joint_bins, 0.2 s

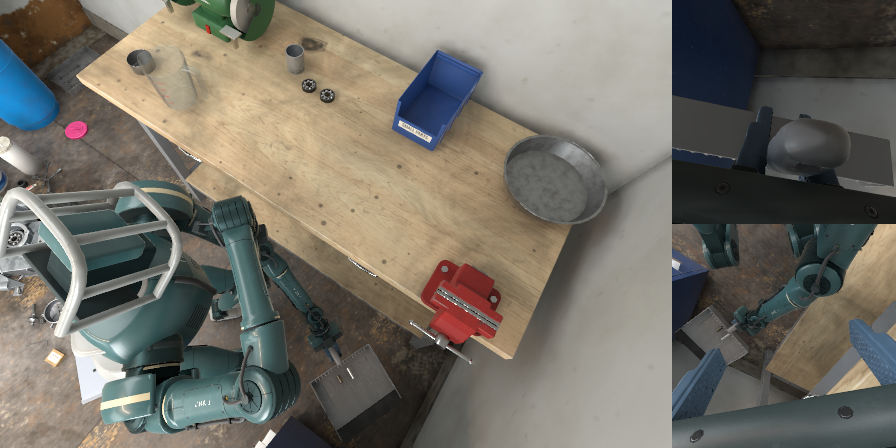R joints 124 6 -81 99 -54 96 -83, 283 54 978, 0 0 -100, 0 100 0, 110. L joints 46 -15 -117 28 -15 8 85, 446 -187 411, 27 -69 -67, 93 36 1, 22. Torso joints 191. Camera 400 -237 1781, 10 37 -92, 98 -19 3

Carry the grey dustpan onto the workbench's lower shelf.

128 127 128 127 128 128 128 255 129 128 126 128 135 127 124 0 113
